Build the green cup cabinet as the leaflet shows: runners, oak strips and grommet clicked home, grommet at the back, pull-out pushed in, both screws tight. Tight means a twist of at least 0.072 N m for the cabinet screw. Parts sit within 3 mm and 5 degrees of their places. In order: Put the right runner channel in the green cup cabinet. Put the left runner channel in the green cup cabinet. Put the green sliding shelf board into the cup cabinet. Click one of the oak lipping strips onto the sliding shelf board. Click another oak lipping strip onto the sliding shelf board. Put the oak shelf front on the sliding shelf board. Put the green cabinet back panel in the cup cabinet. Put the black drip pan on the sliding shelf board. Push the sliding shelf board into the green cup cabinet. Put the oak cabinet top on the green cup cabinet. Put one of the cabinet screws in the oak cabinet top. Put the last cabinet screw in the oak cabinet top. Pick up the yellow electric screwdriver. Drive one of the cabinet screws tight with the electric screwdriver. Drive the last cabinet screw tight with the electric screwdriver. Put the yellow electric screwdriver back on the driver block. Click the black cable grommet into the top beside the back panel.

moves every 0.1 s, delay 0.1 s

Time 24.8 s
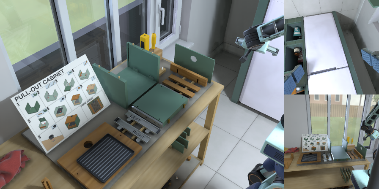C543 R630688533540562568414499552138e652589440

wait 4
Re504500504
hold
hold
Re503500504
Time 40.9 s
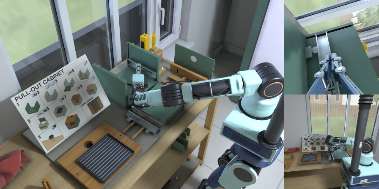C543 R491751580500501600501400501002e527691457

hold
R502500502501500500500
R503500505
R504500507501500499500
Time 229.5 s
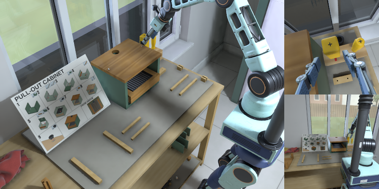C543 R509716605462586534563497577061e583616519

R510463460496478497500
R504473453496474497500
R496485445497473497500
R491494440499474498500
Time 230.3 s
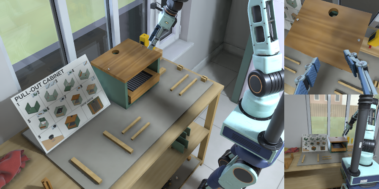C543 R509698562456590503503498600066e599601504

R488500437499476499500
R488500436499476499500
R488500436499476499500
R488500437499476499500
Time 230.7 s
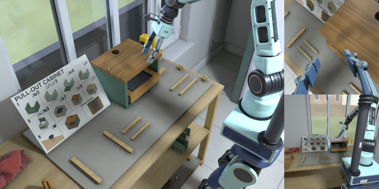C543 R504698534460591488468498595066e599598499

R489500438499476499500
R489500437500476499500
R489500437500477499500
R488500437500476499500
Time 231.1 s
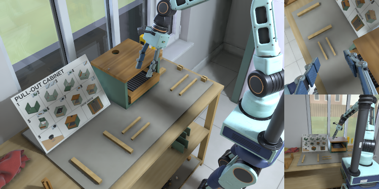C543 R499698507468591475437499578066e596598496

R488500439500476499500
R489500438500476499500
R489500437500477500500
R489500438500477500500
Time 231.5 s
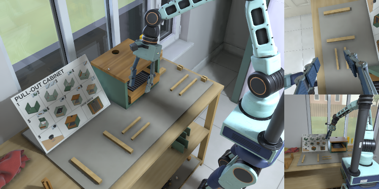C543 R494699479480592467414500550066e588600495

R488499438500477500500
R488500439501477500500
R489500440501477500500
R490500445500479500500
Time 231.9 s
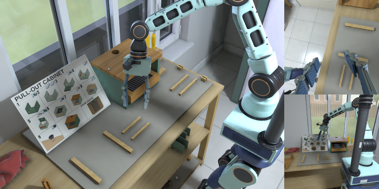C543 R489698452494593463402500517066e575605492

R493500459499485500500
R496500474500491500500
R498499488500495500500
hold
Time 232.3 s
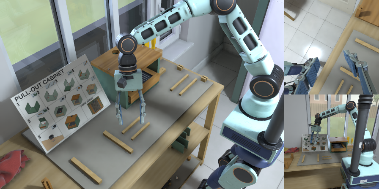C543 R485699434503593464400501493066e563611488

hold
hold
hold
B500499500
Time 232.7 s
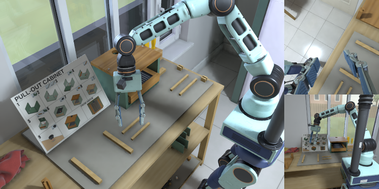C543 R485699433504593464400501492066e562611487

B500497500
B500495500
B500492500
B500490500
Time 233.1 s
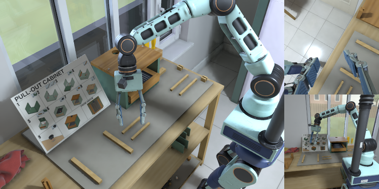C543 R486699434504593463400501492066e563611488

B500488500
B500486500
B500484500
B500482500
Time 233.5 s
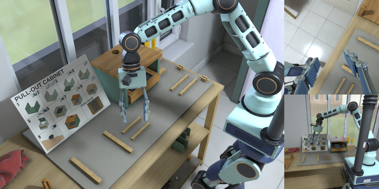C543 R490699438504593463400501492066e566611492

B500480499
B500478499
B500476500
B500475500
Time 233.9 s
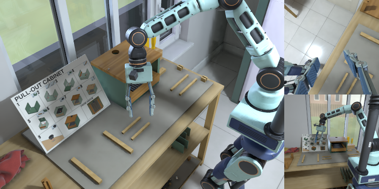C543 R495699445504593463400501492066e572611499

B500473500
B500471500
B500469500
B500468499
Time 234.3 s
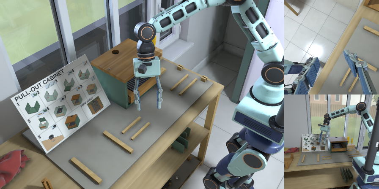C543 R503699454504593463400501492066e580611508

B500467499
B500466500
B500464500
B499464500
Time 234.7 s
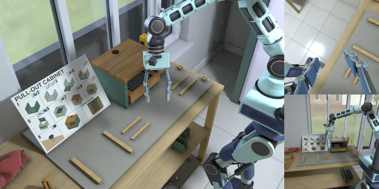C543 R513699466504593463400501492066e589611519

B499463499
B500462499
B500460500
B500460500
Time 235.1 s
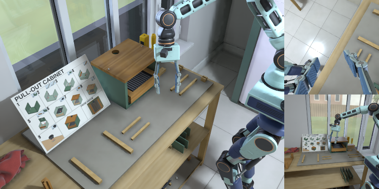C543 R523699478504593463400501492066e600611531

B500460499
B500460499
B500459500
B500459500
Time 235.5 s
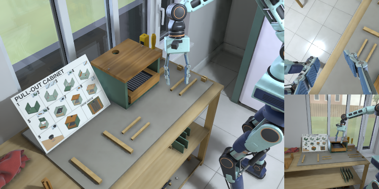C543 R535699492504593463400501492066e611611544

B500459500
B500460499
B500460499
B500460500
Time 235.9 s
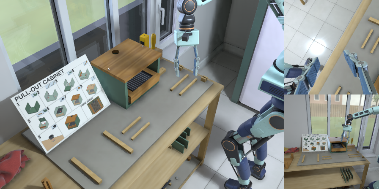C543 R546698505504593463400501493066e623611558

B500460500
B500461500
B500463499
B500463499
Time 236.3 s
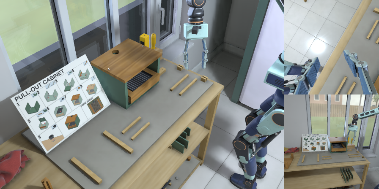C543 R557698518504593463400501493066e634611571

B500464500
B500465500
B500466500
B500467499
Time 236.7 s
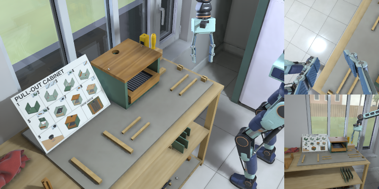C543 R567699530503593463400501493066e644611583

B500468499
B500470500
B500472500
B500473500
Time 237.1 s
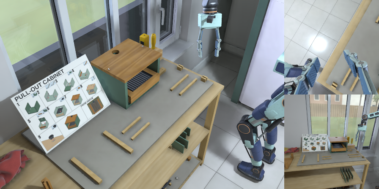C543 R576698541503593463400501493066e653611593

B499475500
B499477500
B500479499
B501481499
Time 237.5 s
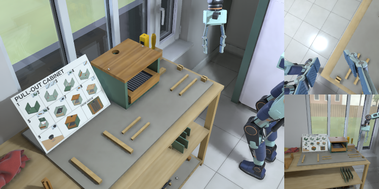C543 R584698548503593463400501493066e661611601

B500483500
B500485500
B500487500
B500489500
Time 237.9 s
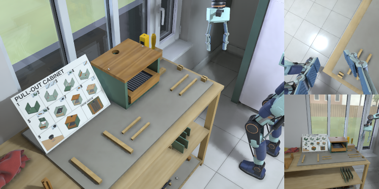C543 R588698554503593463400501493066e665611607

B500491500
B500493500
B500496500
B500498500
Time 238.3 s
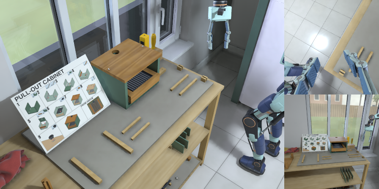C543 R590698557503593463400501493066e668611610

B502499500
B508500500
B517500500
B526500500
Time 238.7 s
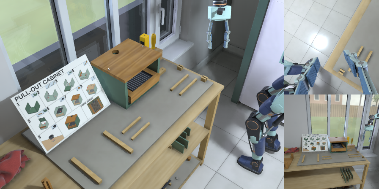C543 R589698558503593464400501493066e667611612

B534500501
B540500501
B547500500
B554500500
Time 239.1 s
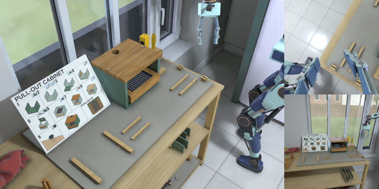C543 R577698568503593464400501493066e657611620

B559500501
B563500501
B567500501
B569500501
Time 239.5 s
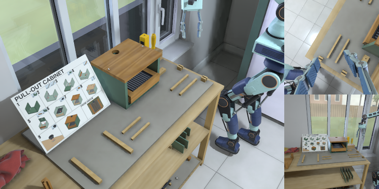C543 R558698585503593464400501493066e638611637

B570500501
B570500500
B570500500
B568500501
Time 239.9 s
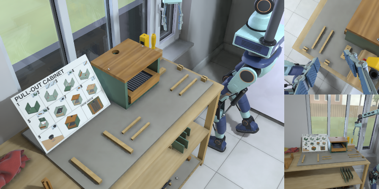C543 R534698605504593463400501493066e615611657

B566500501
B562500501
B557500501
B551500500
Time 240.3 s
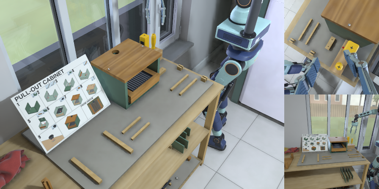C543 R513699623504593463400501492066e593611675

B546500500
B539500500
B531500501
B523500501
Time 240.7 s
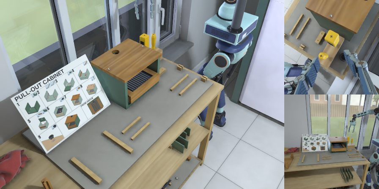C543 R499699635504593463400501492066e578611688

B514500500
hold
hold
hold
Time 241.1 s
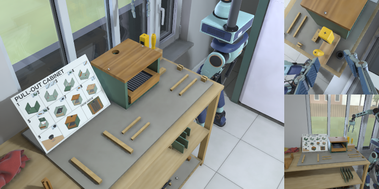C543 R495699638504593463400501492066e572611693

hold
hold
hold
hold
R497508498
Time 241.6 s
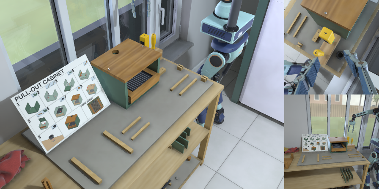C543 R495699638504593463400501492066e573611692

R493518496
R489531494500501501500
R488543494
R492550495
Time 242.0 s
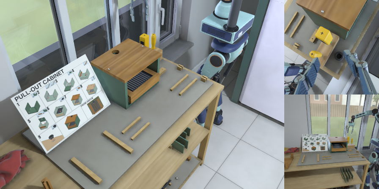C543 R492706637503593464400501492066e569615692

R495551498501500501500
R499551499
R500552500
R500550500
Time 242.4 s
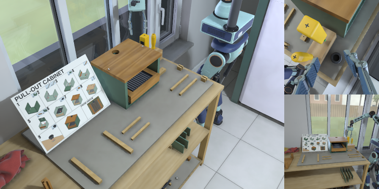C543 R490728635503593464400500492066e560624693

R500545500
R501534500
R500522501500501501500
R500510500
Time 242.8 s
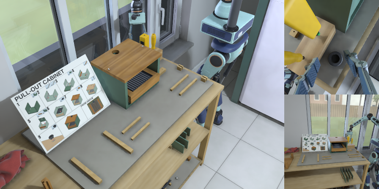C543 R490747635503593464400500492066e553633694

hold
hold
hold
R500506500
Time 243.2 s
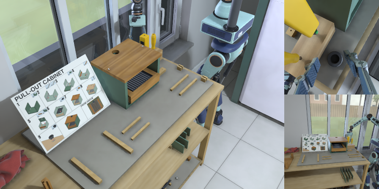C543 R490750635502593464400499493066e553634694

R499514500
R498522501500499500500
R499527501
R499527501
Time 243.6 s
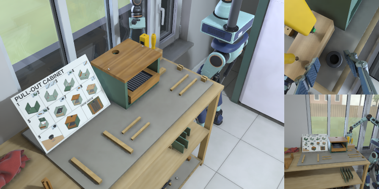C543 R490755635502593464400499492066e551638694

R499523500499500500500
R499517500
R500512501
R500506500
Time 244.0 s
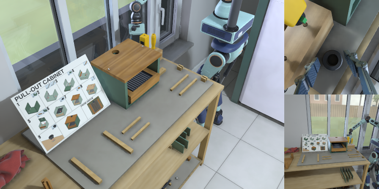C543 R489765635503593463400500492066e547645694

R500502500
hold
hold
R500500500500500500460
R500500500500500500460
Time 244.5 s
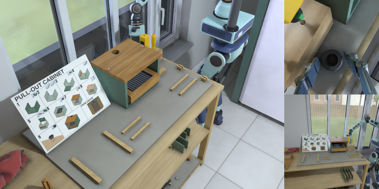C543 R489767636503593463400500492066e547646694

R500500500500500500460
R500500500500500500460
R500500500500500500490
R500500500500500500490
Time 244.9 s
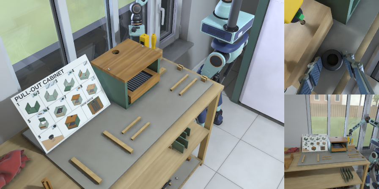C543 R489767636503593463400500492053e547646694

R500500500500500500490
hold
hold
hold
